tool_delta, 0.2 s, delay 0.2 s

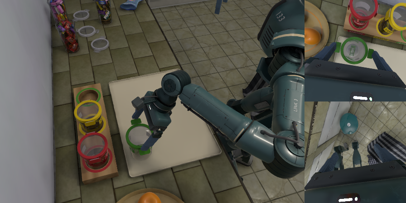R 321 578 1062, 0 100 0, 48 0 88, 110. L -37 634 409, -47 87 -14, -27 1 96, 110. Base. Camera 772, 0 77 64, 100 0 0

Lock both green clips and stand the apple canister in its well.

R500500500 L490500515501500499500 B500500500
